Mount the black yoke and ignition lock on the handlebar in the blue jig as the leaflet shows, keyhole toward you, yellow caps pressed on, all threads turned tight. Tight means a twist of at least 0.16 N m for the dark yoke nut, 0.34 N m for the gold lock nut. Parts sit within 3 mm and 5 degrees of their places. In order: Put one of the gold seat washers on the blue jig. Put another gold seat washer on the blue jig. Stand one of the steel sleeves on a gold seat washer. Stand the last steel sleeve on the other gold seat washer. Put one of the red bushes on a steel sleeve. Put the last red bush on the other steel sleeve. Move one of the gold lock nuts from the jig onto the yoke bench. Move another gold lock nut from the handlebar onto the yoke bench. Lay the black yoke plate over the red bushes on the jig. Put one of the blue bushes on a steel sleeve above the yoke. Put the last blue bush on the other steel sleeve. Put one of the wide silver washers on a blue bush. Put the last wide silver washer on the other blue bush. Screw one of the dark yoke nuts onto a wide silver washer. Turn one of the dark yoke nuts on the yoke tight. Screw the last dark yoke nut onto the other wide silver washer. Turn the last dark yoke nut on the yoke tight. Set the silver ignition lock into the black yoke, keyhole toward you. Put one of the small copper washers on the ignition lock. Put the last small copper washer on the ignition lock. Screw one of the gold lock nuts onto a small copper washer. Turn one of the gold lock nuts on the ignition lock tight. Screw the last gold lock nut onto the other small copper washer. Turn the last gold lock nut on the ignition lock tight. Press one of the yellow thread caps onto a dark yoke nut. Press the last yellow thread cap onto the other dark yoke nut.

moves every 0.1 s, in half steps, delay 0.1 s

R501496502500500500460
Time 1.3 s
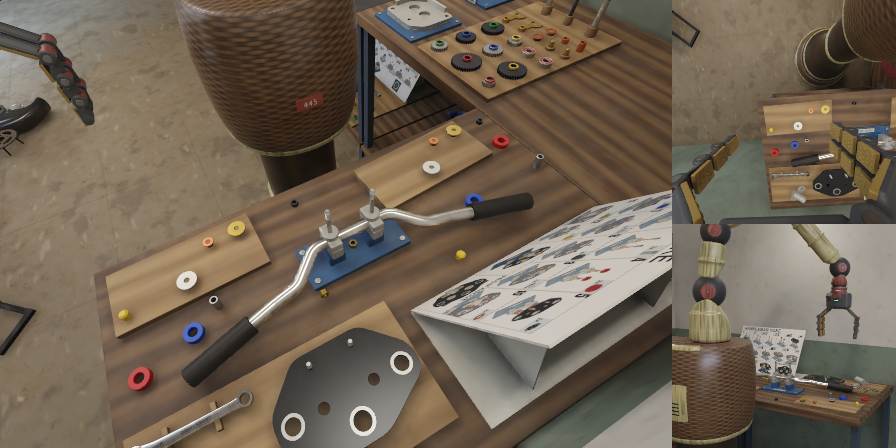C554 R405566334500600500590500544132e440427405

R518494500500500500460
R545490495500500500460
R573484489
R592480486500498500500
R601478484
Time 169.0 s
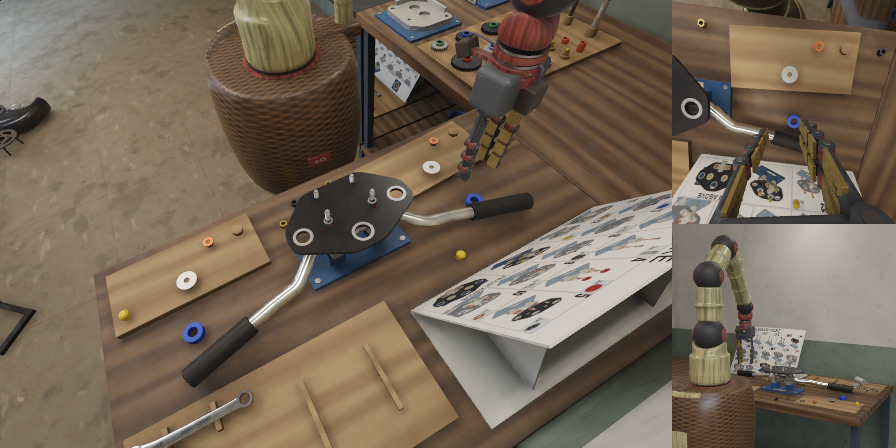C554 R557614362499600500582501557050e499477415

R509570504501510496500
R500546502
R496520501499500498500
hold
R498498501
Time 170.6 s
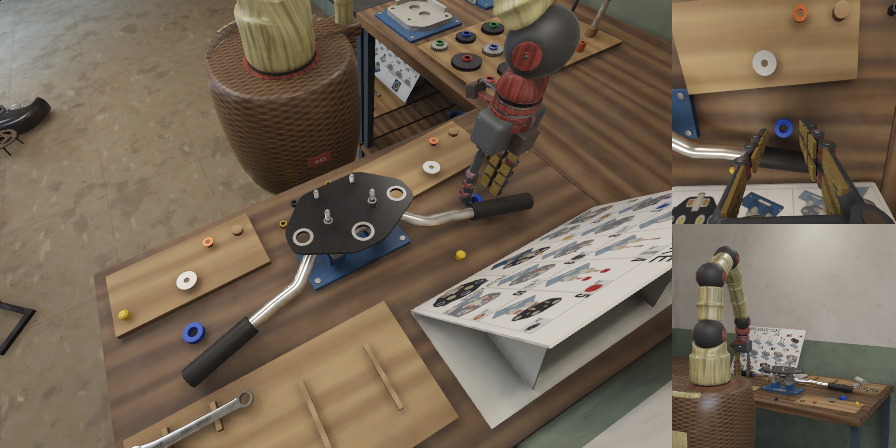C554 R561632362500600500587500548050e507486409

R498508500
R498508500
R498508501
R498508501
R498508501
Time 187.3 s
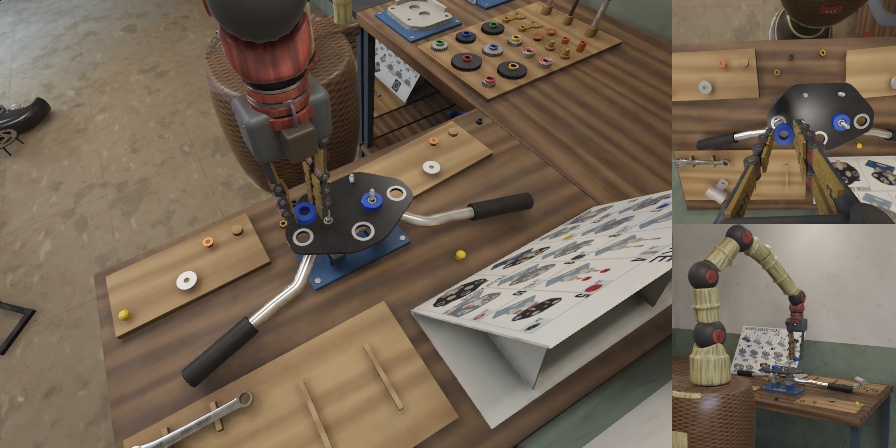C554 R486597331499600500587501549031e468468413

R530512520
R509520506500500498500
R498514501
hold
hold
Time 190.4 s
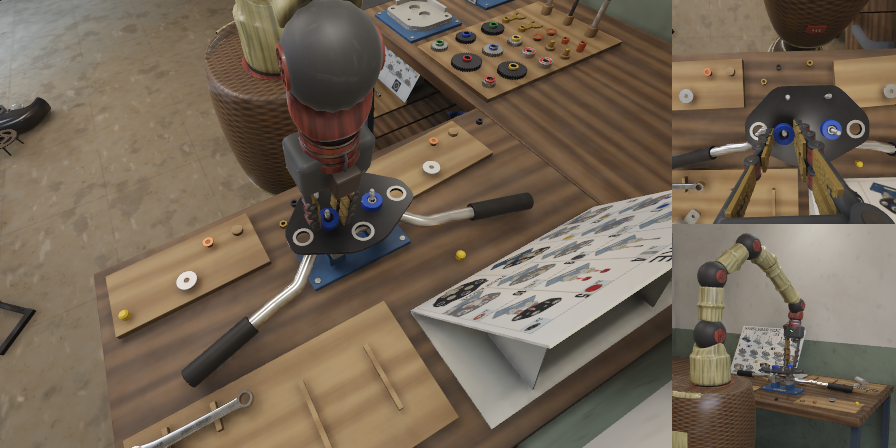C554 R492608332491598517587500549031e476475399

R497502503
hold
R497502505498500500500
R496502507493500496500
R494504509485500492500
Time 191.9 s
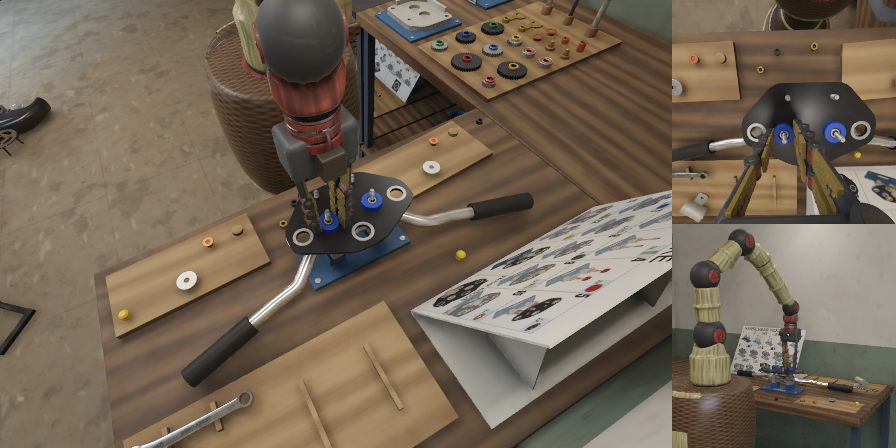C554 R491611333500600499587500549030e472472409

R498498501500500500500
hold
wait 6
R498498501500500500521
hold
R499500504
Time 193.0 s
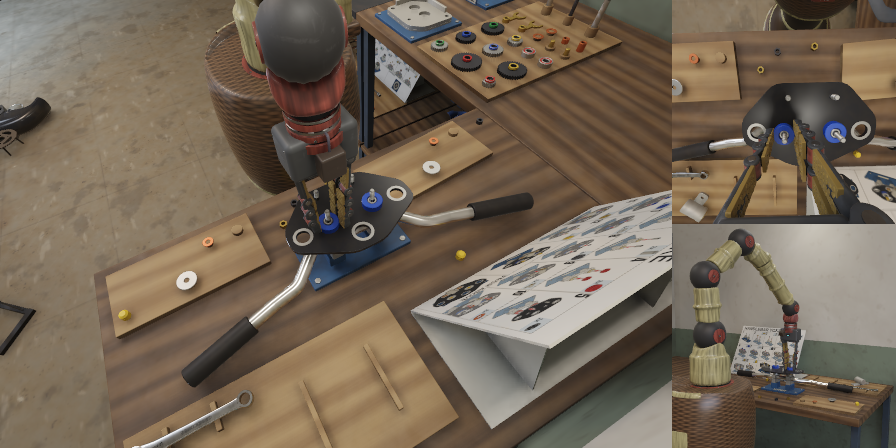C554 R491611333500600499587500549030e472472409

R499502504
hold
R499502504502500500500
hold
hold
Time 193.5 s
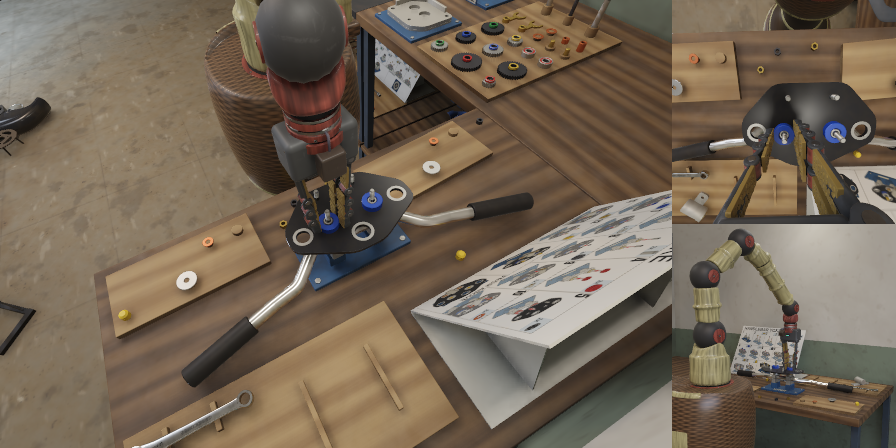C554 R491611333500600499587500549030e472472409

hold
hold
hold
hold
R498496501
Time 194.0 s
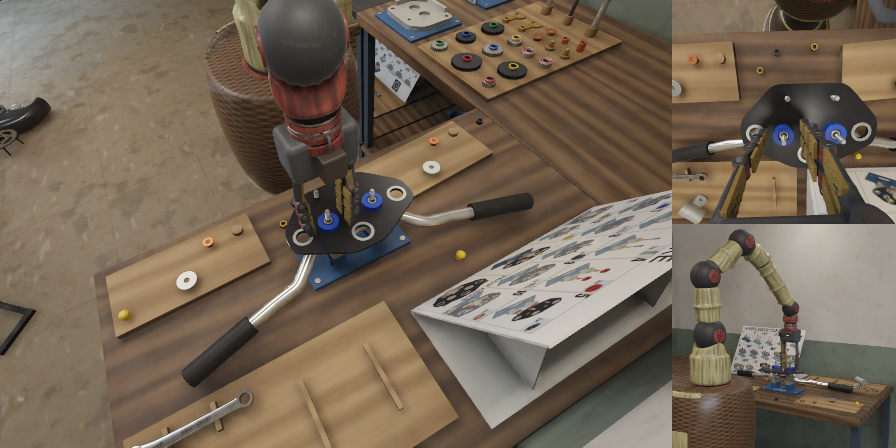C554 R491611334500600500587500549051e472472409

hold
R498496500
hold
R500490502
R500468502
R494444501
R468438496
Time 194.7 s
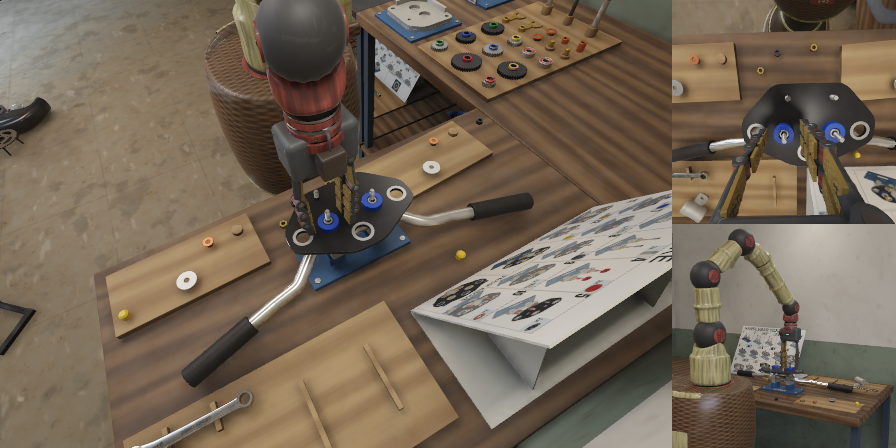C554 R491609333500600500587500549051e472471410

R439448489
R414480483
R404512480
R402534480
R403542482
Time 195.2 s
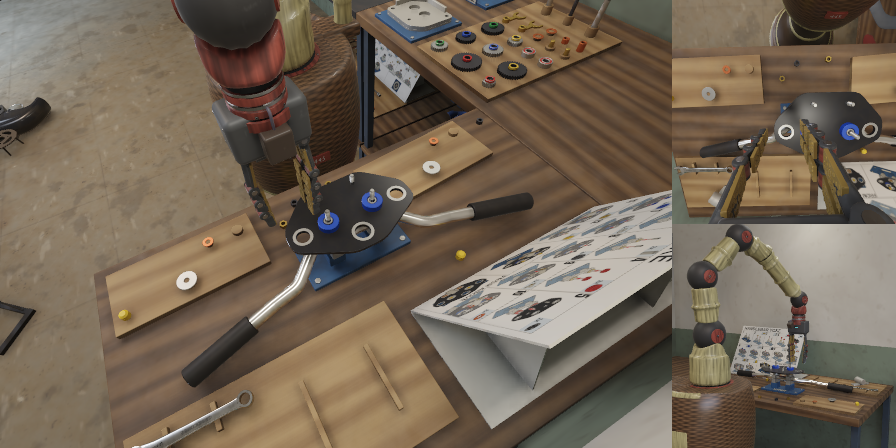C554 R476601331501600500587499549051e466468413

R405546485500498502500
R407548485
R409548484
R409548484
R409550484
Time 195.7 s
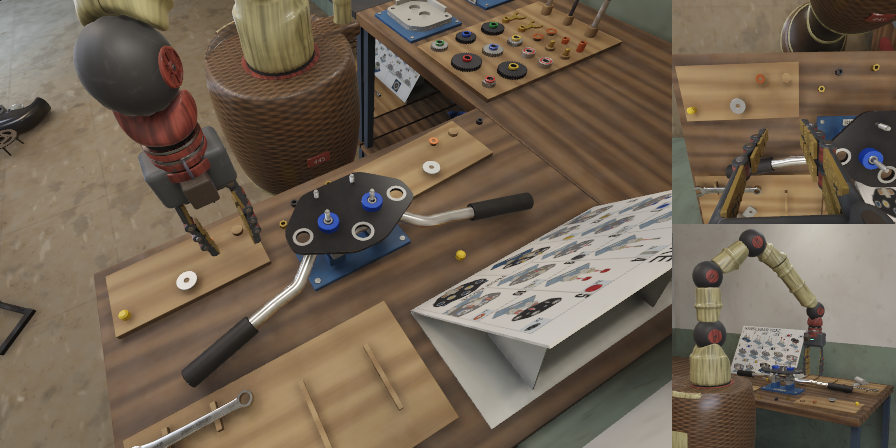C554 R452613326501600500587499549051e458474403

R411550484
R417550486
R427546488
R452540492
R480532499
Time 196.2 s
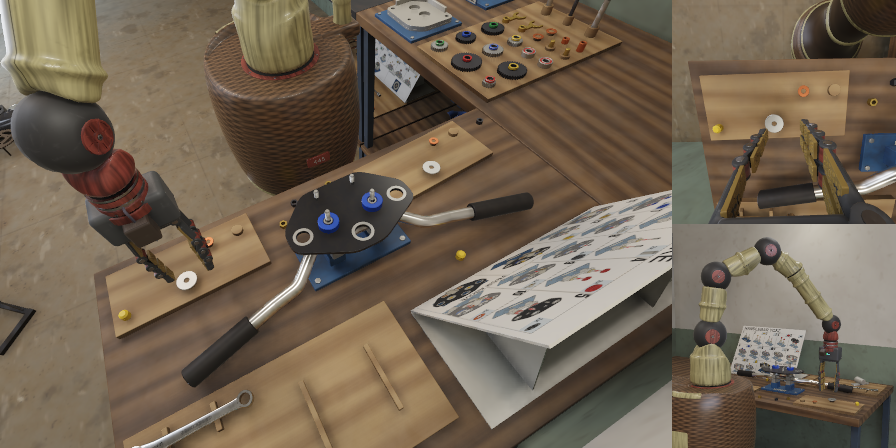C554 R429626322501600501587499549051e447482392

R496518501
hold
hold
hold
hold
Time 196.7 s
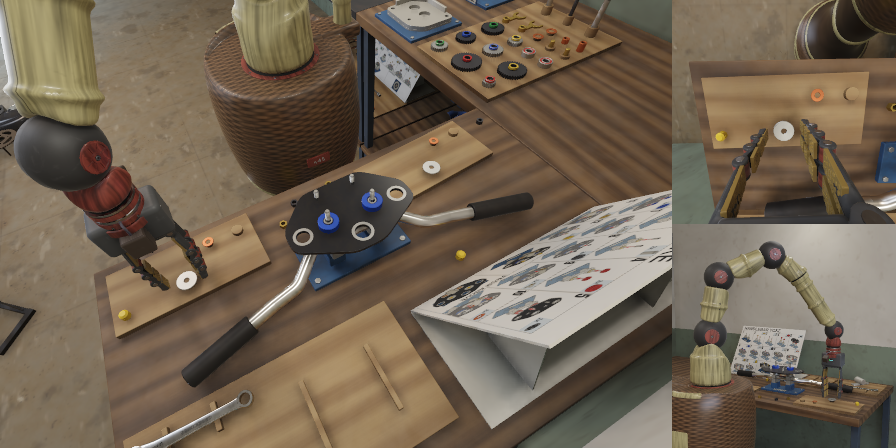C554 R426631321500600500587500549051e445484390

hold
hold
R503496503
hold
R503496503
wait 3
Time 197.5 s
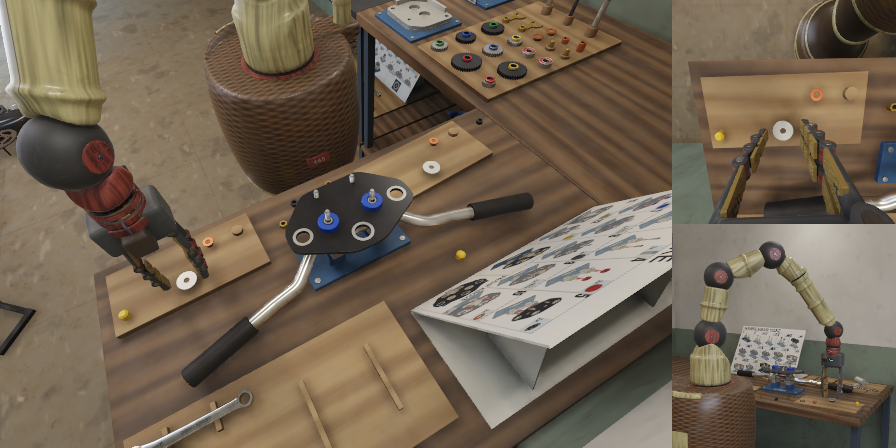C554 R427631321500600500587500549051e445484390

R500500502
R500504500
R502506500
R501506502
R501506504
R501506504
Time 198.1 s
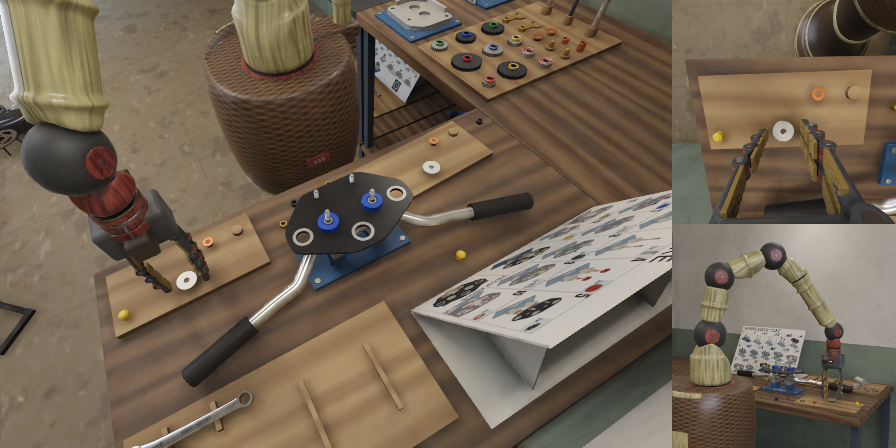C554 R427632321500600500587500549051e445485389

R501506502
R501504502
R501502502
hold
hold
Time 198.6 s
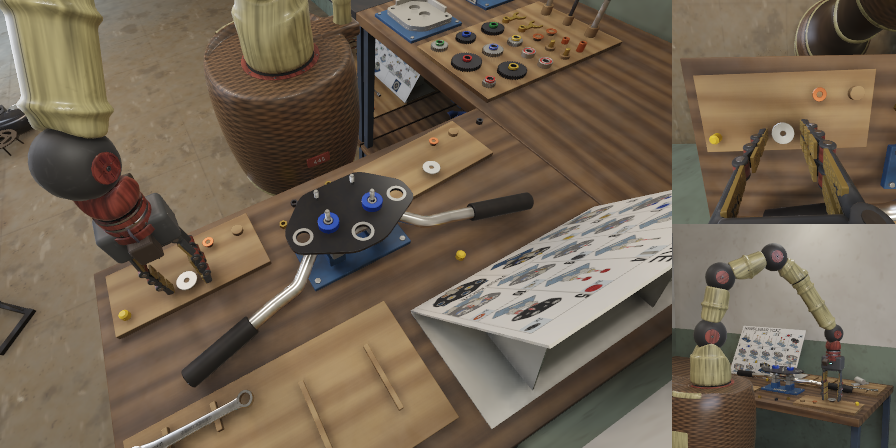C554 R427634321500600500587500549051e445487388

hold
R500496502500500500460
R500496502500500500460
R500496502500500500460
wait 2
R501496502498500500460
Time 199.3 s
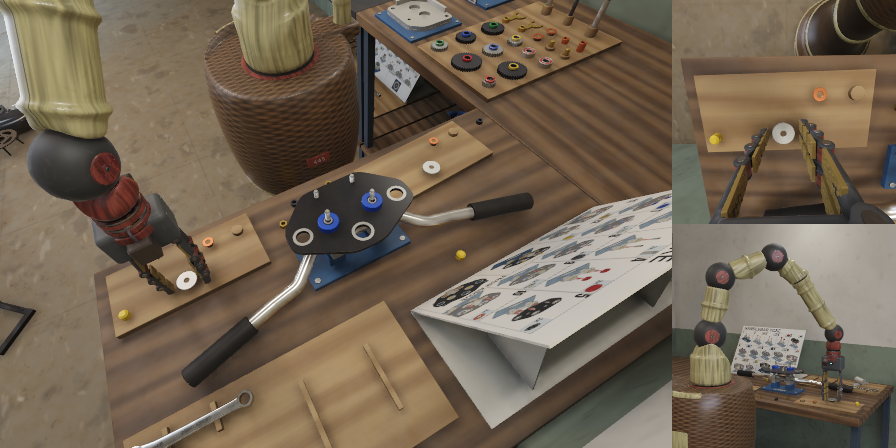C554 R427634321500600500587500549046e445487387

R501496502498500500462
R501496504500500500500
hold
hold
hold
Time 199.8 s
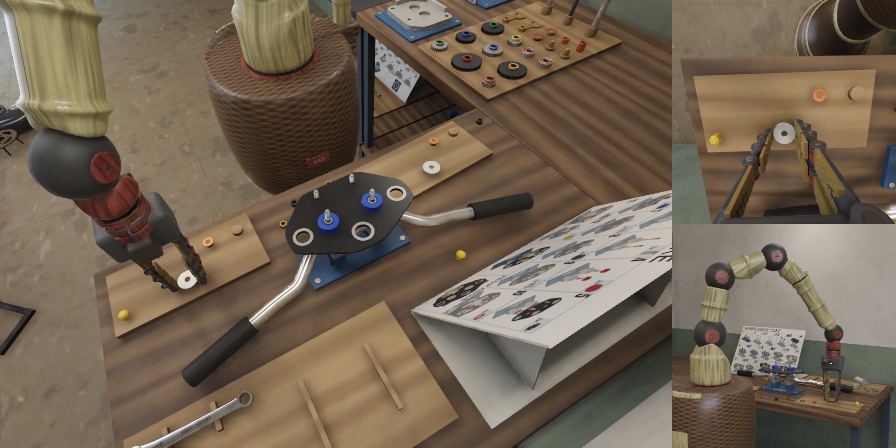C554 R427634321500600500587500549034e445486388

hold
R507480504
R515452506
R539432510
R568430517
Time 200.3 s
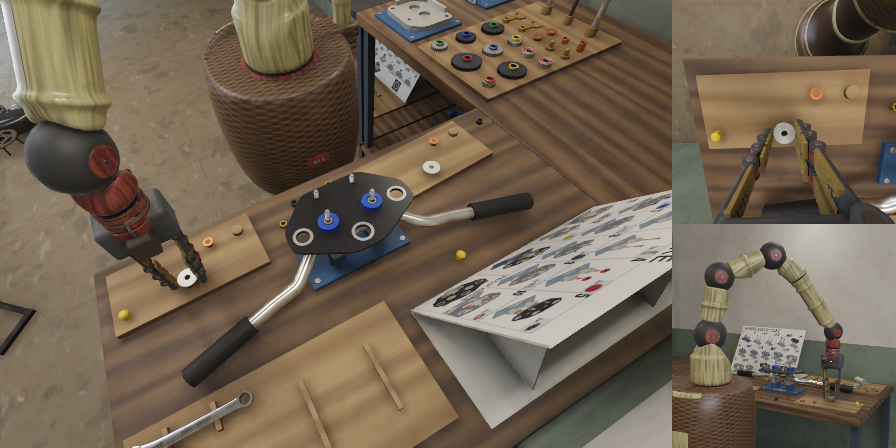C554 R428631321500600500587500549033e446484390

R591436523
R600440522
R600444522
R600446522
R600444522
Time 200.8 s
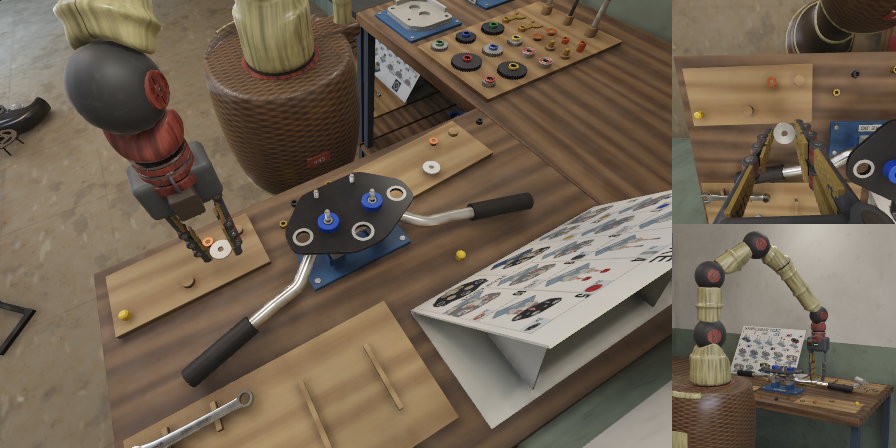C554 R450615326499600500587501549033e457474402

R601444523
R601444523
R601446523
R601452523
R600464522
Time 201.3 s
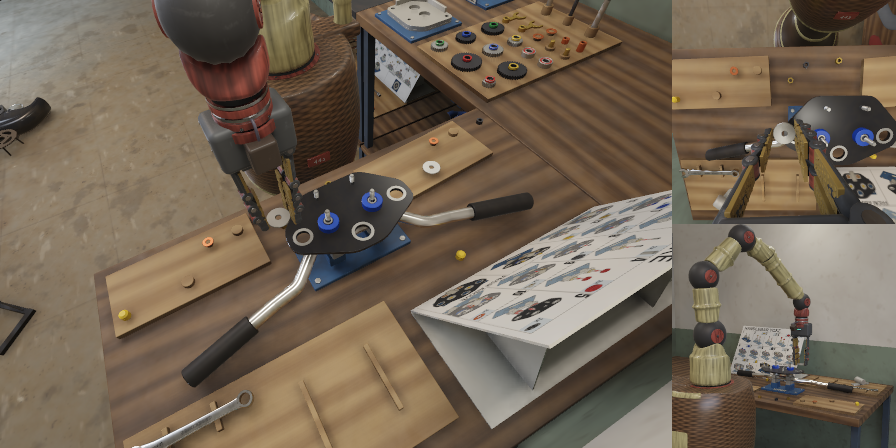C554 R476601331499600500587501549033e466468413

R576488519
R541514510
R512526503
hold
hold
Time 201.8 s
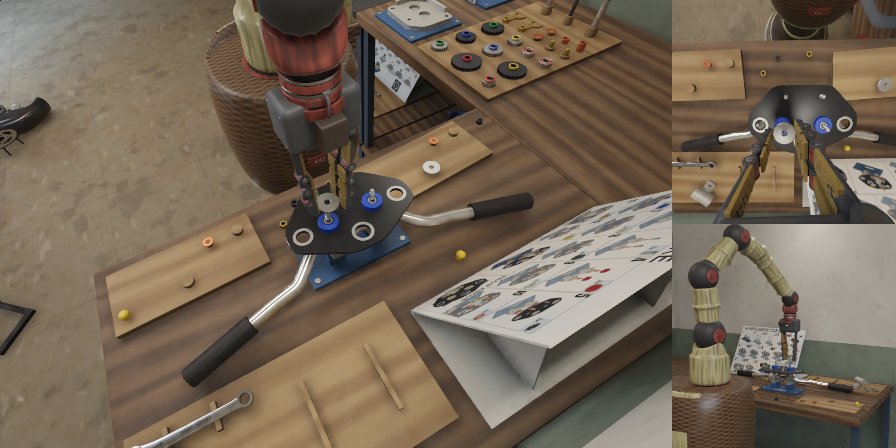C554 R492600334500600500587500549033e471467414

R497496503
hold
hold
hold
hold
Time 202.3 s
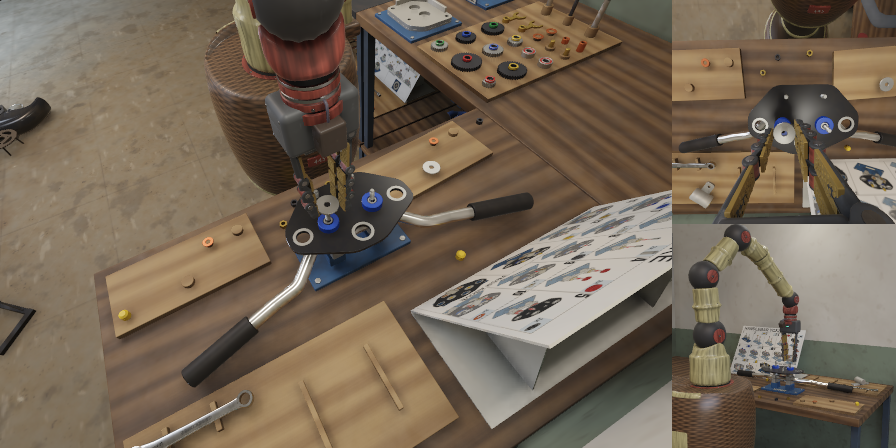C554 R492601334500600500587500549033e471467414

hold
R496496501
hold
hold
R498498501
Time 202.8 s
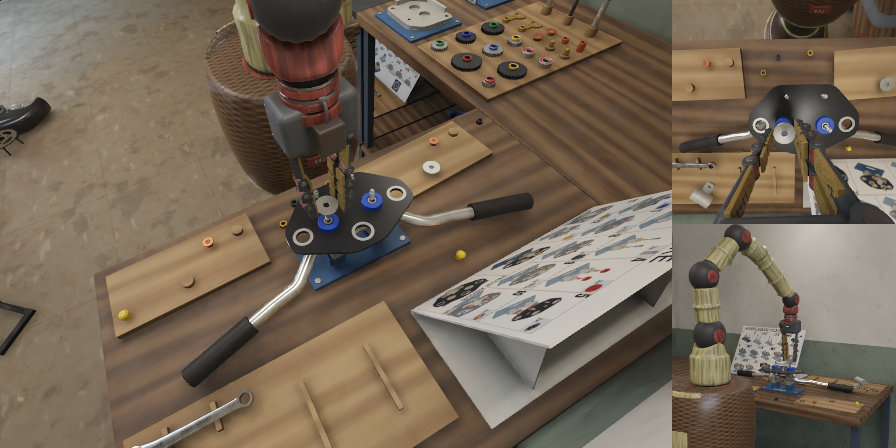C554 R491601334500600500587500549033e471467414

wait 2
R500500500
R500504498
R500508500
R498508500
R498508501
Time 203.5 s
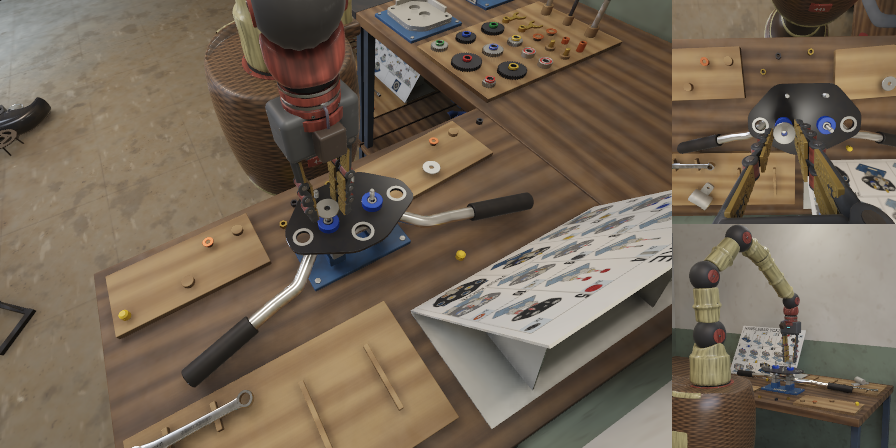C554 R492602333500600500587500549033e471468413

R498508501
R500508502
R500508502
R500508502
R498508501
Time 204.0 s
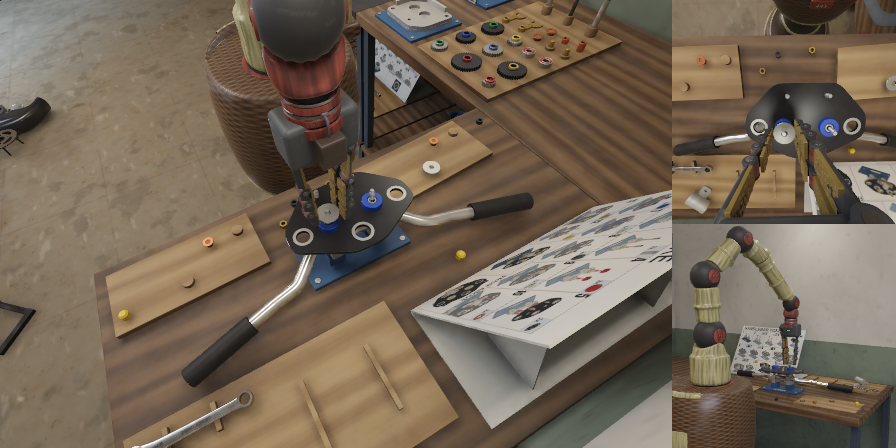C554 R492605333500600500587500549033e471469411

R498508501
R498508501
R500508502
R500508502
R500506502
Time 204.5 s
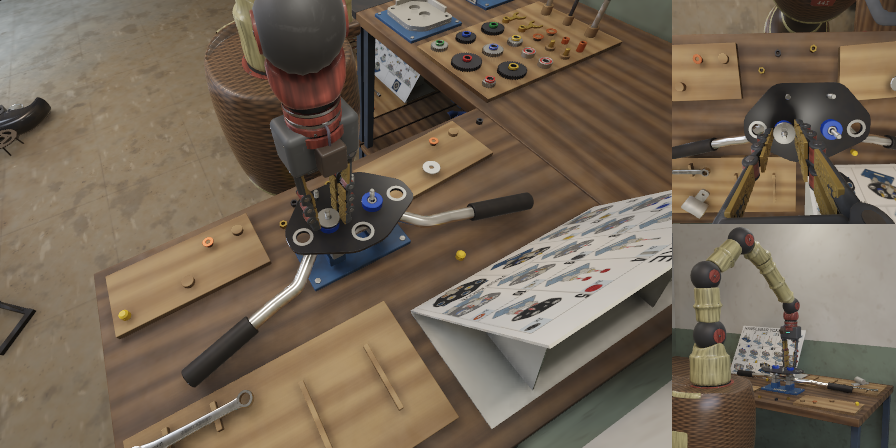C554 R492608333500600500587500549033e472470410

R498506501
hold
hold
R498502501500500500518
hold
hold
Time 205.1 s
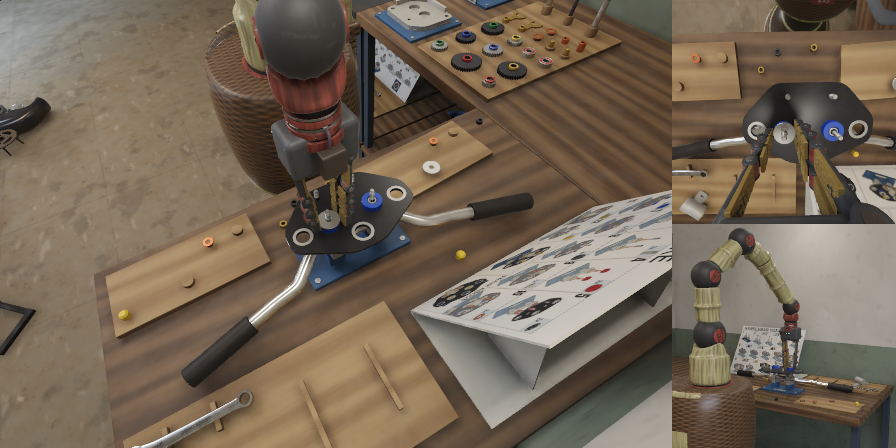C554 R492609333500600500587500549033e472471409

R498500501
hold
hold
R499496504
hold
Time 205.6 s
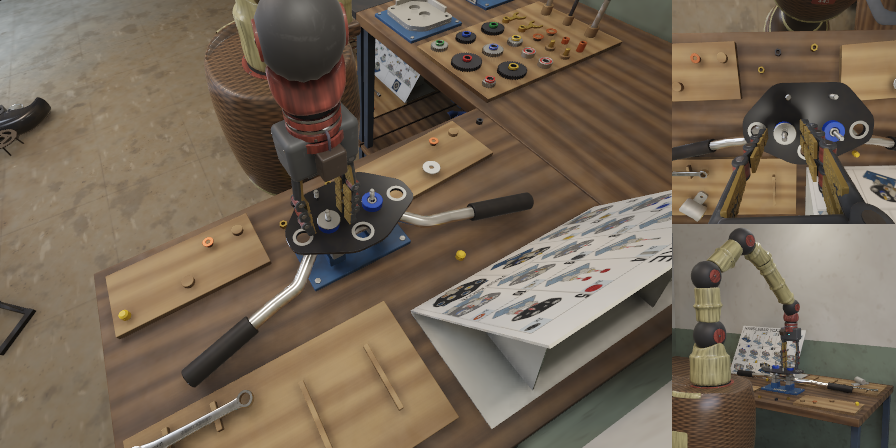C554 R491610333500600500587500549052e472471409

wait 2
R500492502
R500464502
R502436507
R526430529
R550446556
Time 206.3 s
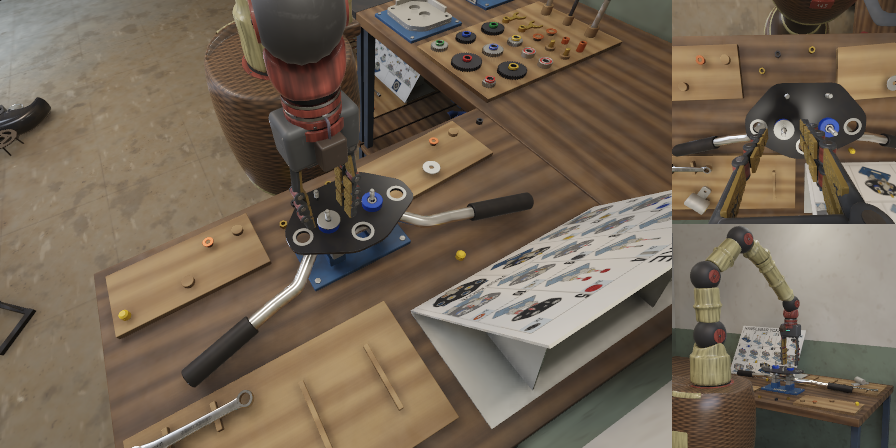C554 R492603333500600500587500549052e471468412

R571478571500498500500
R578506577e517500533
R579528579
R577534581
R575538578
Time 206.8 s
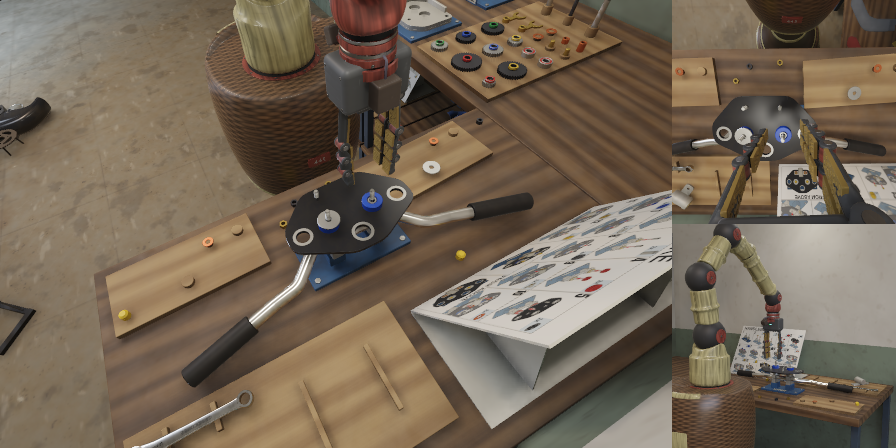C554 R509600350500600499587501550052e474466424

R573540578500498498500
R573542578
R573544578
R572548577
R567554572502498499500
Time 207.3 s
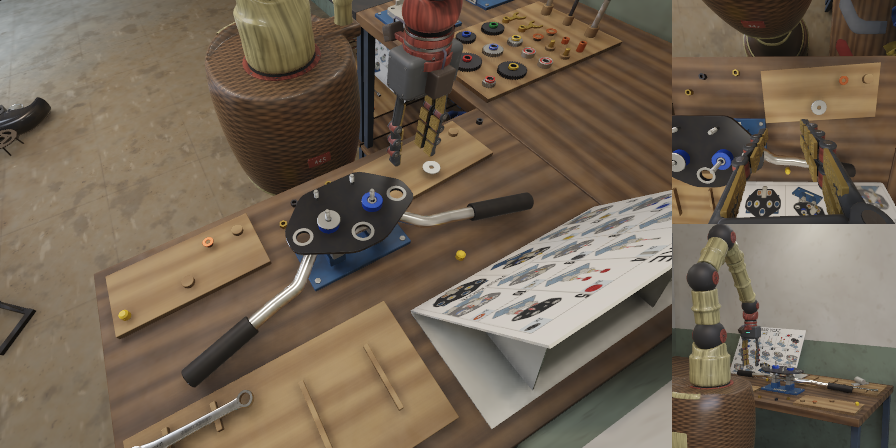C554 R529610370499600499586501551052e481468426

R555566561
R542576545
R522566526
R506548510
R497524503
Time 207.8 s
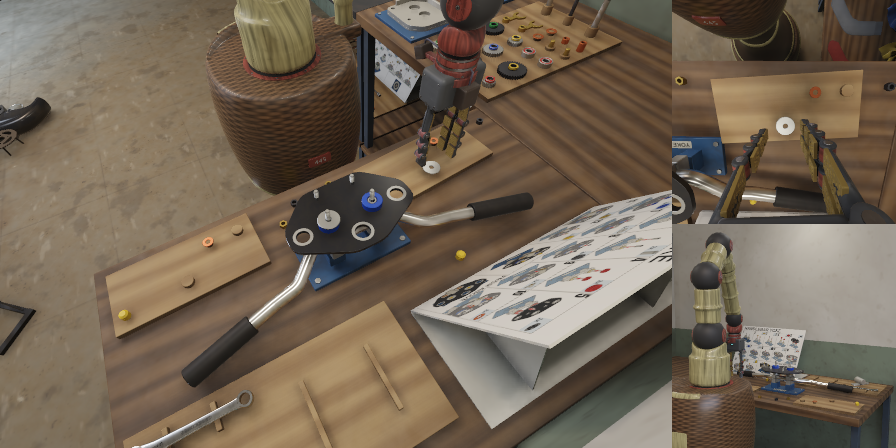C554 R543627383499600500586501551052e494475422

hold
hold
hold
hold
R498498500
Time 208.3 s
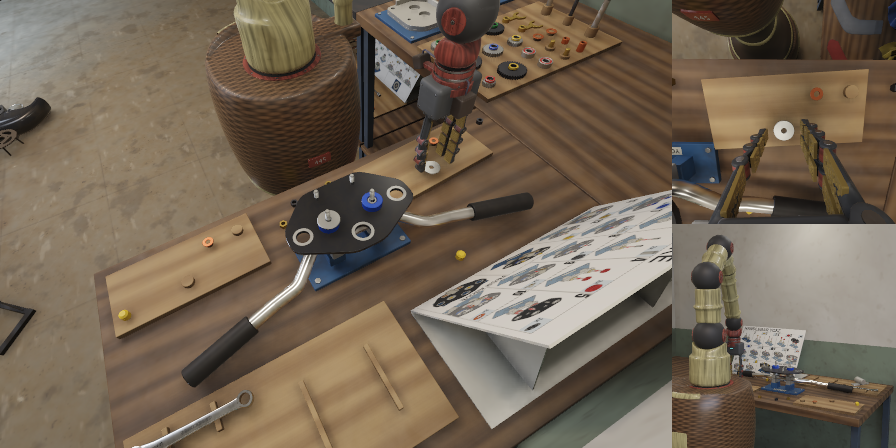C554 R543631383500600500586500551052e496476421

R498500500
R498504501
R498506501
R498506501
R498506501
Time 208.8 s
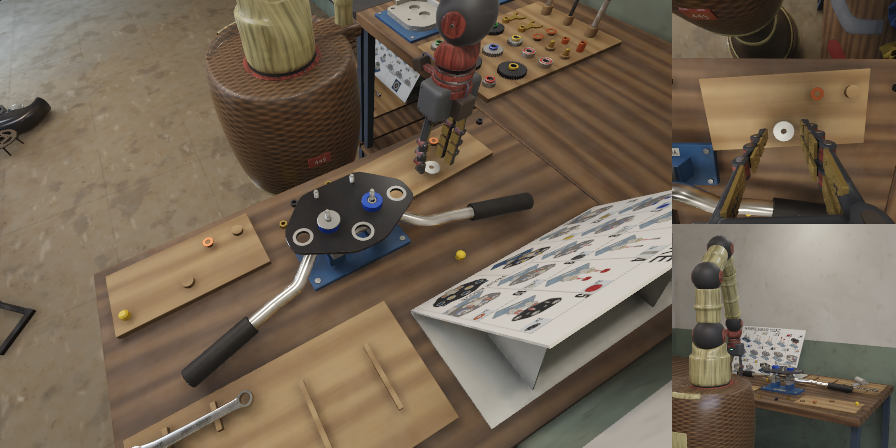C554 R543632383500600500586500551052e496477420

R498508501
R498506501
R498504501
R498502501
hold
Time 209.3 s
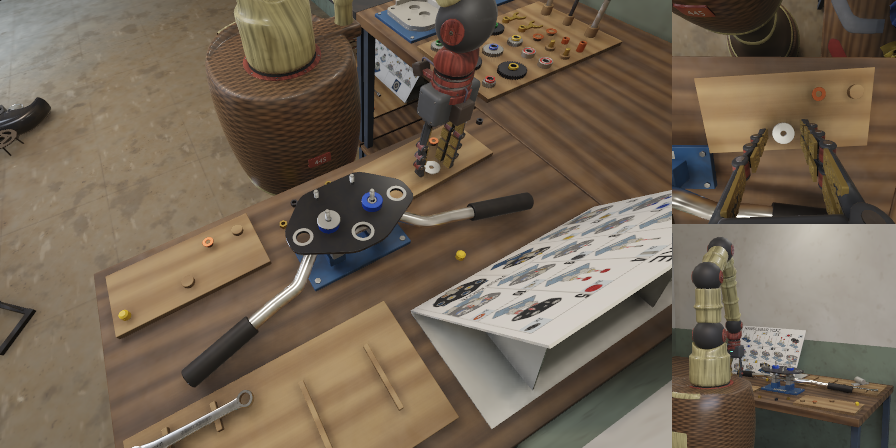C554 R543634383500600500586500551052e498478419

hold
hold
R498496500500500498460
R498496500500500500460
R496496501500500500460
hold
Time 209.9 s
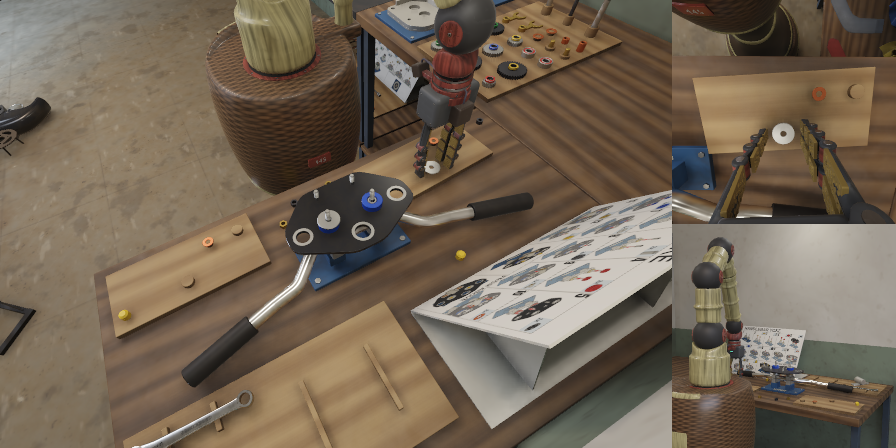C554 R543634383500600500586500551052e498478419

hold
R498496501500500500460
R498498500500500500460
R500498500500500500463
Re499506504
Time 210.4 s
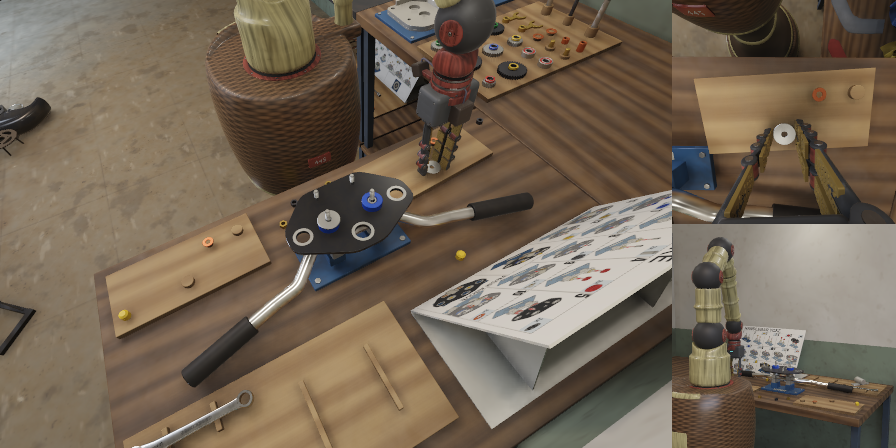C554 R543634383500600500586500551035e498478419

hold
hold
hold
R496482501
R494456499
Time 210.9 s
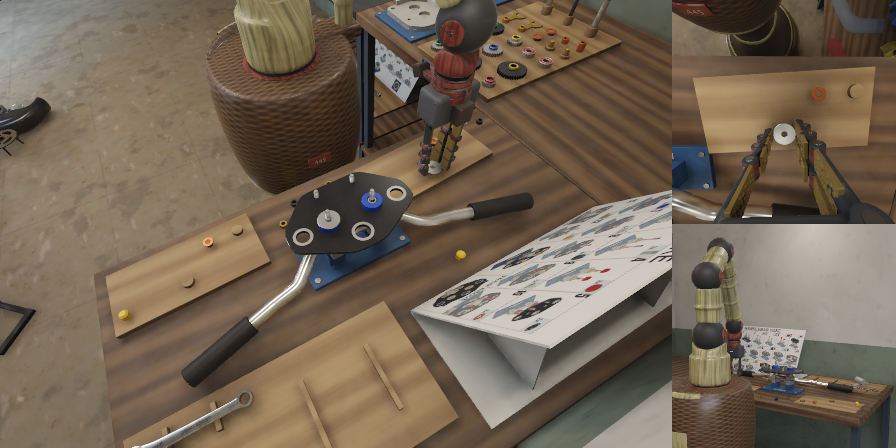C554 R543634383500600500586500551034e498479420

R485432486
R471420468
R458424453500500500500
R449432440
R444440433
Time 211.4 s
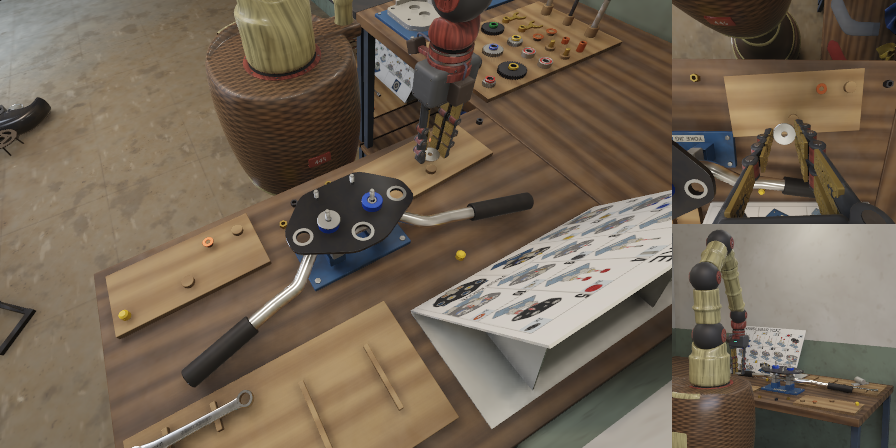C554 R538619378501600500586499552033e487471424

R443444430
R441446430
R439448431
R439448429
R439448429
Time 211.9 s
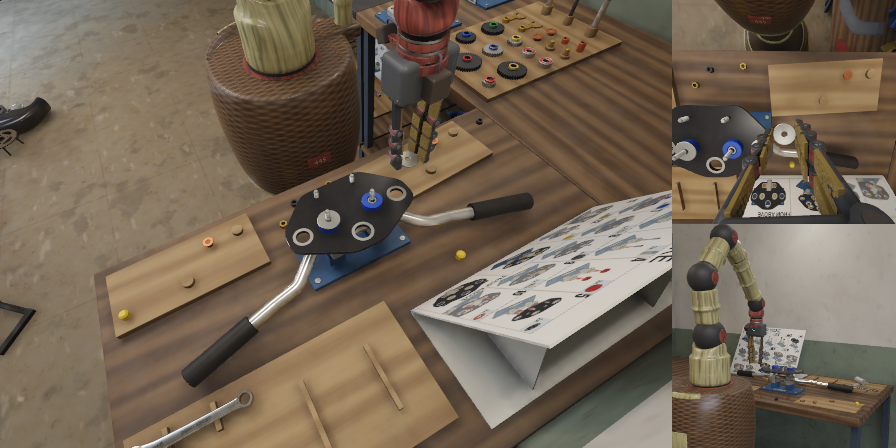C554 R524605360501600500586499552033e478467424

R441458430
R444476435
R457498450
R476516473
R491522494
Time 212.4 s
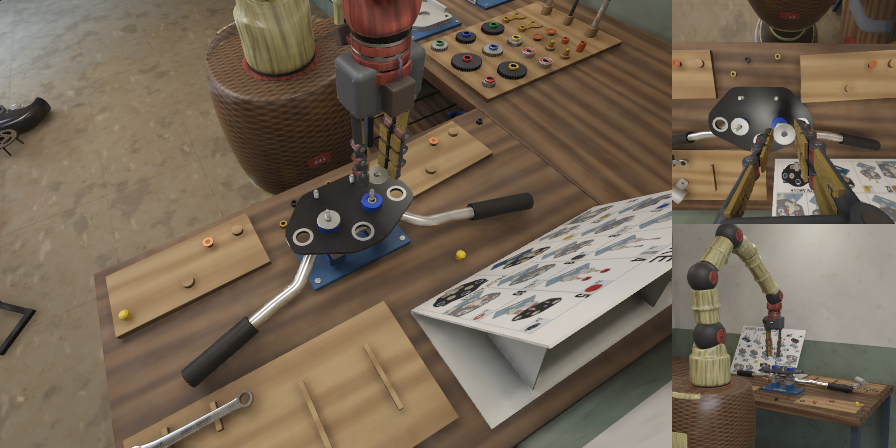C554 R510598344501600501586499552033e475466420

hold
hold
hold
hold
hold
